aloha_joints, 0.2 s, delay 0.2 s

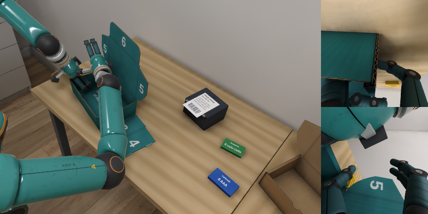R joints 74 23 -49 83 89 -22 -42, 558 205 134, 26 96 -14, -5 16 99, 79, tips 0 -52 145, 12 43 147, -12 44 147. L joints 94 72 -86 123 -127 60 170, 511 181 15, 45 -11 -89, 11 99 -7, 5, tips 0 12 129, 12 -11 131, -12 -10 130. Torso joints 418. Base. Camera 168 -622 768, 48 51 -71, 78 -62 8
[1.633, 1.261, -1.502, 2.148, -2.217, 1.041, 2.959, 0.04, 0.000, 0.012, 0.129, 0.012, -0.011, 0.131, -0.012, -0.010, 0.130, 1.290, 0.403, -0.860, 1.453, 1.557, -0.378, -0.726, 0.62, 0.000, -0.052, 0.145, 0.012, 0.043, 0.147, -0.012, 0.044, 0.147, 0.418, 0.000, 0.000, 0.000]

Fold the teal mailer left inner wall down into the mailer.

[1.632, 1.260, -1.502, 2.147, -2.218, 1.041, 2.961, 0.00, 0.000, 0.008, 0.127, 0.012, -0.009, 0.130, -0.012, -0.003, 0.127, 1.234, 0.577, -0.823, 1.656, 1.575, -0.407, -0.649, 0.62, 0.000, -0.050, 0.145, 0.012, 0.044, 0.147, -0.012, 0.044, 0.147, 0.418, 0.000, 0.000, 0.000]
